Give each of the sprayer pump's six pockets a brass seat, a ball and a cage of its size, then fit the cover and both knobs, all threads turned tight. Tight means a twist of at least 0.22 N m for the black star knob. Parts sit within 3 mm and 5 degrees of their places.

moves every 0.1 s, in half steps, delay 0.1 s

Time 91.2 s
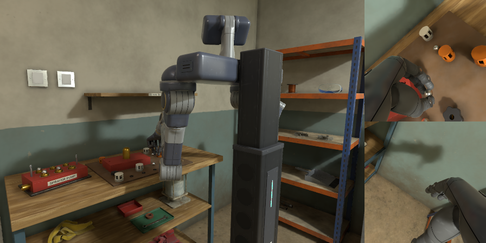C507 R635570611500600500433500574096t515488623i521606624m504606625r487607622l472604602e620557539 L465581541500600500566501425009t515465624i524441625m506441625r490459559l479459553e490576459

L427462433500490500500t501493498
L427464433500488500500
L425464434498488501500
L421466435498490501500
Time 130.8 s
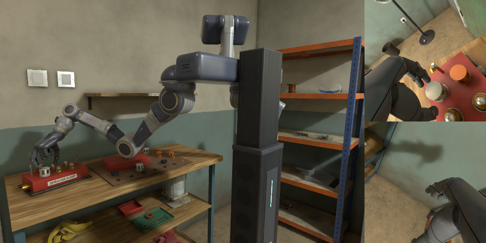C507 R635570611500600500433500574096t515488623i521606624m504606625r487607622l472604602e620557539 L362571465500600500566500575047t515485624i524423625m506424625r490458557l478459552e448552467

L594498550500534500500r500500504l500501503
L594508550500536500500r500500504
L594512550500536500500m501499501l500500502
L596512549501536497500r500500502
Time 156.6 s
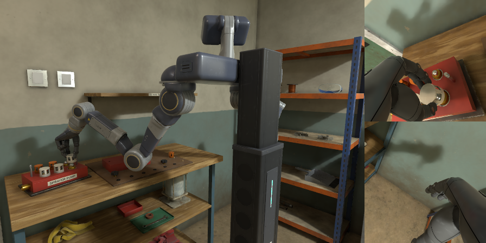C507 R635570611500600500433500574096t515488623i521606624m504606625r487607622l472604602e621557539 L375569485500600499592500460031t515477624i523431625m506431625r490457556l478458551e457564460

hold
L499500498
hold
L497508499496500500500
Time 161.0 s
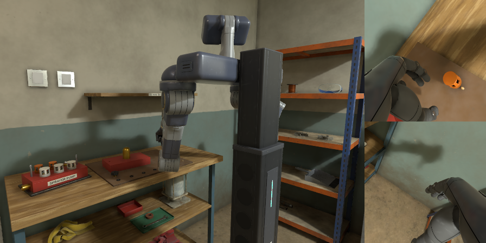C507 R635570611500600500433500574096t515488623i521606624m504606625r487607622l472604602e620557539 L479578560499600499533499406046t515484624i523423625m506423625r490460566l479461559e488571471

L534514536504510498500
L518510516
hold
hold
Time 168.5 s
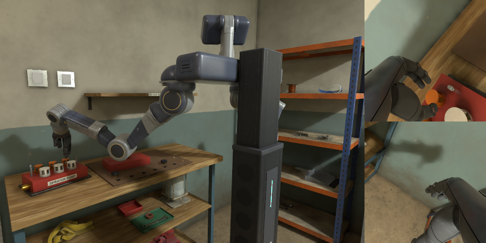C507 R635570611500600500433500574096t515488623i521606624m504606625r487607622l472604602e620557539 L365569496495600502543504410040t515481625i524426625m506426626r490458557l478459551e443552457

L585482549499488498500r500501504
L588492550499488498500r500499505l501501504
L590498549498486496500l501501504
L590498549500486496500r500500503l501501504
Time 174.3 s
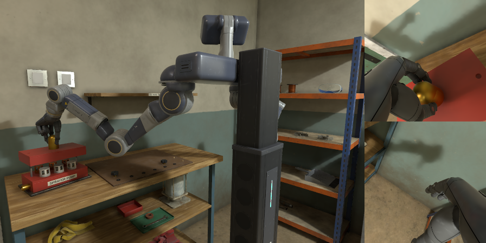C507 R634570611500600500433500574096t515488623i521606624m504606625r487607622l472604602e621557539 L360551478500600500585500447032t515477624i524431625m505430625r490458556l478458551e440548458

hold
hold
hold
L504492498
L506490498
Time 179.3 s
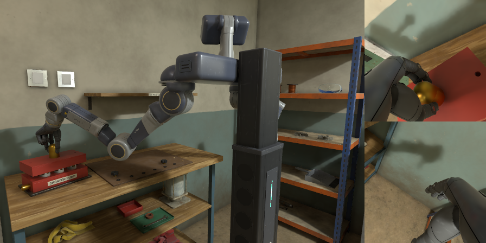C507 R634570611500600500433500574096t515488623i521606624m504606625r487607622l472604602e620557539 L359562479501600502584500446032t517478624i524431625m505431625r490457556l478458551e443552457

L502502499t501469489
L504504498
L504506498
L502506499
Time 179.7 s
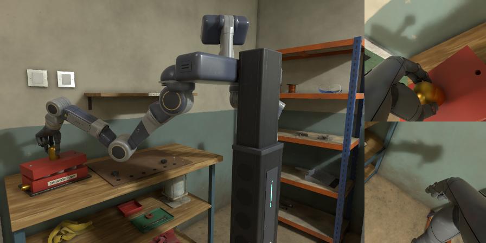C507 R634570611500600500433500574096t515488623i521606624m504606625r487607622l472604602e620557539 L359564479501600502584500446032t517478624i524431625m505431625r490457556l478458551e444553457

L503508501
L503510501t500469490
hold
hold
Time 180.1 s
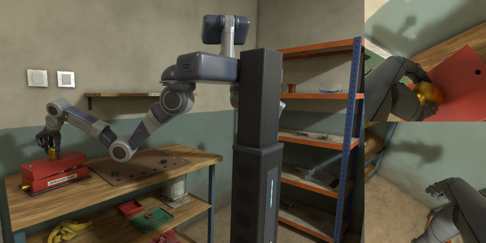C507 R635570611500600500433500574096t515488623i521606624m504606625r487607622l472604602e620556539 L359564479501600502584501446031t517478624i524431625m505431625r490457556l478458551e444553457

L502500499
L502490499
L502482499
L502474499
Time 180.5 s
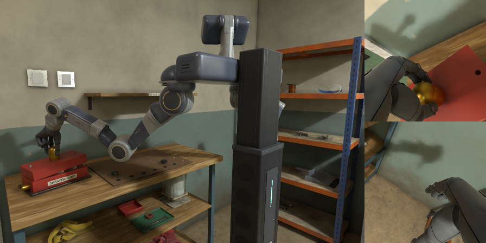C507 R634570611500600500433500574096t515488623i521606624m504606625r487607622l472604602e620557539 L359564479502600502584499446032t516478624i524432625m505431625r490457556l478458551e444553457

L504474498
hold
hold
hold
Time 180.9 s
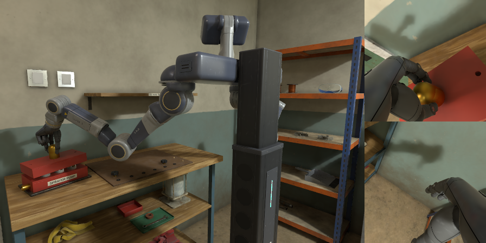C507 R635570611500600500433500574096t515488623i521606624m504606625r487607622l472604602e621557539 L359562479502600502584500446032t516478624i524432625m505431625r490457556l478458551e443552457

hold
hold
L501490497t499469490
hold
hold
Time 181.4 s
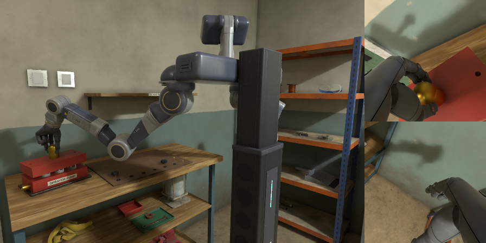C507 R634570611500600500433500574096t515488623i521606624m504606625r487607622l472604602e621557539 L359561479501600502584500446032t516478624i524432625m505431625r490457556l478458551e443552457

hold
L500492500497502503500
L498494501495500504500
L500494500497496503500
L501496497501494502500
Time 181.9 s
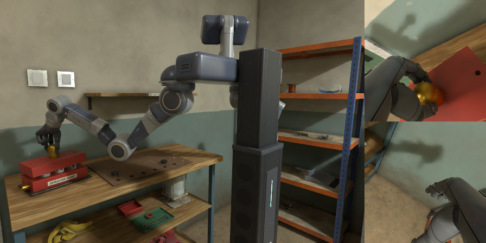C507 R634570611500600500433500574096t515488623i521606624m504606625r487607622l472604602e620557539 L359562479500600500584500446032t516478624i524432625m505431625r490457556l478458551e443552457

hold
L501494497500504500500
L501494497500508500500
L501494497500508500500
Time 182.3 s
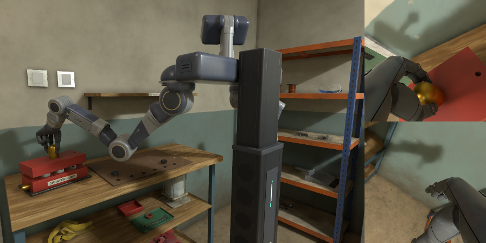C507 R634570611500600500433500574096t515488623i521606624m504606625r487607622l472604602e621557539 L359562480500600500585500448032t516478624i524432625m505431625r490457556l478458551e444552457

L501494497501508502500
L501494497501508502500t497469489m501514494
L499494498500500500500
L499496498500494500500
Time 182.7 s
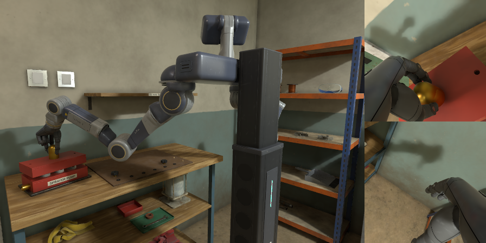C507 R635570611500600500433500574096t515488623i521606624m504606625r487607622l472604602e620557539 L359562480500600500582500443032t517478624i524432625m505432625r490457556l478458551e443552457

L499502498
L501508497
L502512499
L502512499
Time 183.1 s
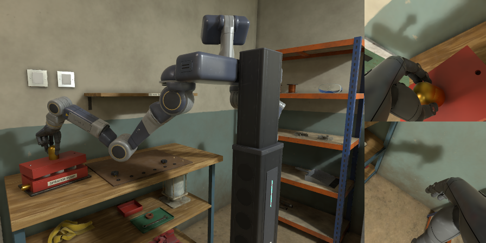C507 R635570611500600500433500574096t515488623i521606624m504606625r487607622l472604602e620557539 L358563479500600500584500446032t516478624i524432625m506432625r490457556l478458551e444553457

L502510499
hold
hold
hold
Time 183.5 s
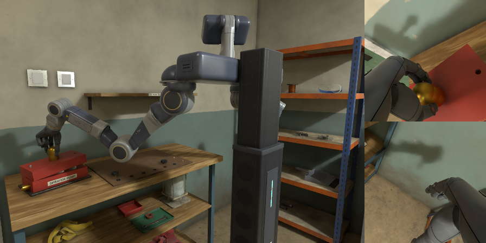C507 R635570611500600500433500574096t515488623i521606624m504606625r487607622l472604602e620557539 L358564479499600500584501446032t516478624i524432625m506432625r490457556l478458551e444553457

L501500502
L501490502
L501482502
L502474499
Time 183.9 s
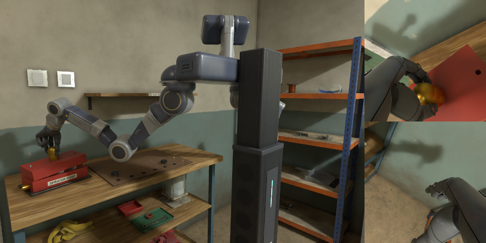C507 R634570611500600500433500574096t515488623i521606624m504606625r487607622l472604602e620557539 L358564479500600500584500446032t516479624i524432625m506432625r490457556l478458551e444553457

L504474498
hold
hold
hold
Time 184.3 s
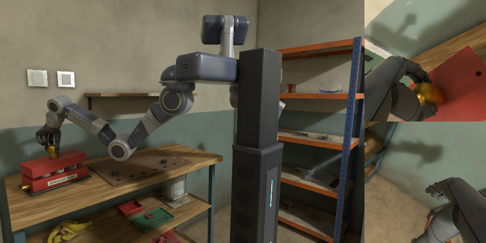C507 R635570611500600500433500574096t515488623i521606624m504606625r487607622l472604602e621557539 L359562479500600500584500446032t515479624i524432625m507432625r490457556l478458551e443552457

L498492501500500500500
L496492502
L498492501500496500500
L500494500500494500500
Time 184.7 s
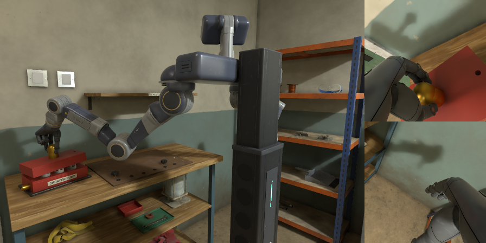C507 R634570611500600500433500574096t515488623i521606624m504606625r487607622l472604602e620557539 L358562480501600499585499447032t516479624i524432625m507432625r490457556l478458551e443551457

L500496500500498500500
L501494497500504500500
L501492497501508502500
L501492497501510502500
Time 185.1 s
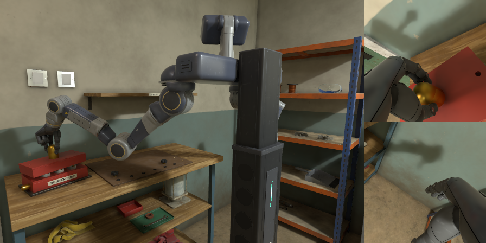C507 R634570611500600500433500574096t515488623i521606624m504606625r487607622l472604602e620557539 L358562480501600499585499448032t515479624i524432625m507432625r490457556l478458551e443551457

L502494499500510500500
L502494499500508500500
L499496498501502502500
L499496498501496502500
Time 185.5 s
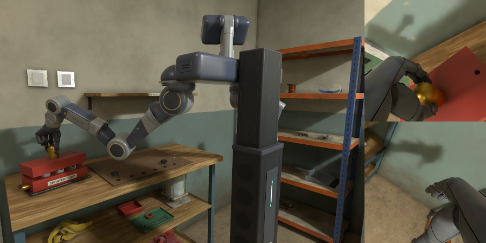C507 R634570611500600500433500574096t515488623i521606624m504606625r487607622l472604602e620557539 L358562480501600499583499444032t516479624i524432625m507432625r490457556l478458551e442551457

L501502497501496502500
L501506497
L501512497t496468489i498514496m500513495
L501512497
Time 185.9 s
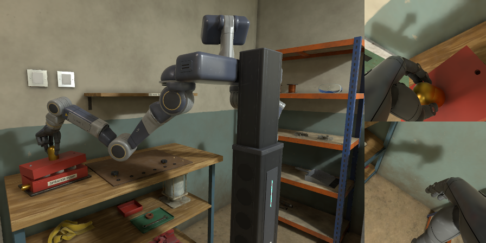C507 R635570611500600500433500574096t515488623i521606624m504606625r487607622l472604602e620557539 L358564480500600499584500446032t516479624i524432625m507432625r490457556l478458551e443552457

L502510499
hold
hold
hold
L500500500
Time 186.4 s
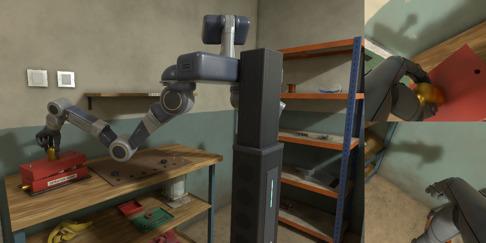C507 R635570611500600500433500574096t515488623i521606624m504606625r487607622l472604602e620557539 L358564480499600500585501447032t516479624i523432625m507432625r490457556l478458551e444553457

L500490500
L500482500499502498500
L502476499
L503476497
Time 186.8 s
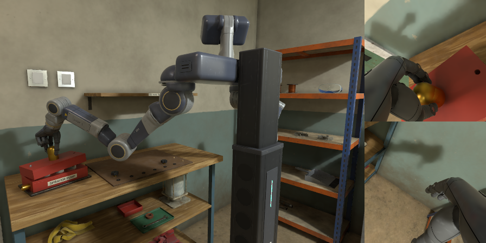C507 R634570611500600500433500574096t515488623i521606624m504606625r487607622l472604602e620557539 L358563480501600499584499446032t516478624i523432625m507431625r490457556l478458551e443552457

hold
L502488499
hold
hold
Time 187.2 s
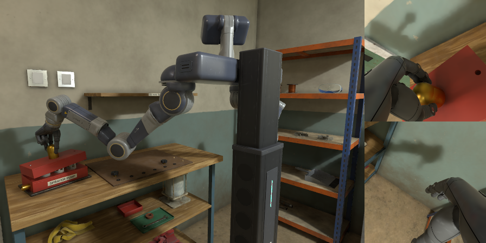C507 R635570611500600500433500574096t515488623i521606624m504606625r487607622l472604602e621557539 L358562480501600499584499446032t515478624i523432625m507431625r490457556l478458551e442551457

hold
hold
L500492500501498502500
L500494500501494502500
hold
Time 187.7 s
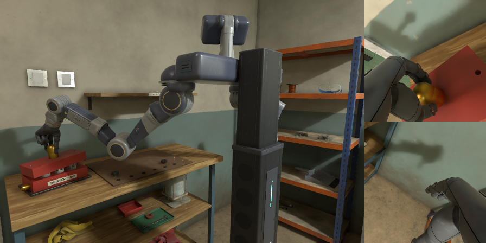C507 R634570611500600500433500574096t515488623i521606624m504606625r487607622l472604602e620557539 L358562480501600499585499447032t515478624i523432625m507431625r490457556l478458551e443551457

L501492497501504502500
L501492497501508502500
L502494499500510500500
L500494500500510500500
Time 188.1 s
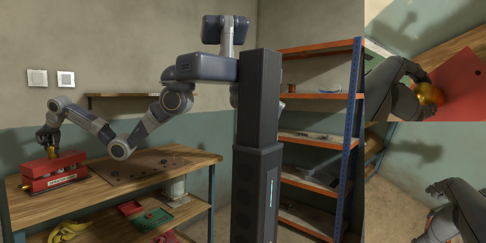C507 R634570611500600500433500574096t515488623i521606624m504606625r487607622l472604602e620557539 L358562480500600500585500447032t515478624i523432625m507431625r490457556l478458551e443551457

L500492500501508502500
L499492498501502502500
L501496497501496502500i499514496m499515494
L501502497
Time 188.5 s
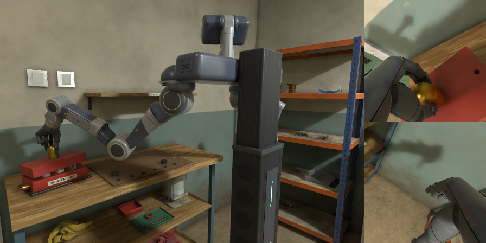C507 R634570611500600500433500574096t515488623i521606624m504606625r487607622l472604602e620557539 L358562480501600499583499444032t516478624i523432625m507431625r490457556l478458551e442551457

L501506497500500500500
L498510496
L501514497
L501512497
